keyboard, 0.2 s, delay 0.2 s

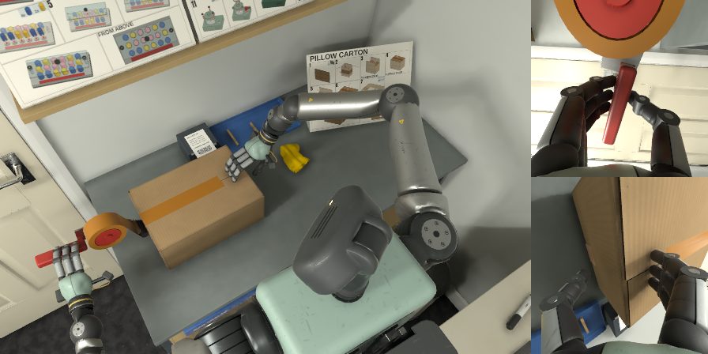R -64 1124 769, -49 83 -28, -71 -56 -43, 88, tips 0 -54 145, 23 51 146, 0 52 146, -23 52 147. L -544 1086 472, -41 -3 91, -4 100 1, 17, tips 0 19 144, 23 -12 145, 0 -16 146, -23 -19 147. Camera 1258, 0 83 56, 100 -1 0

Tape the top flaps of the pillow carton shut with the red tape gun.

R> x1 middle 0 1 1 L> d2 f5 w1 j1 x15 ring 0 1 -1
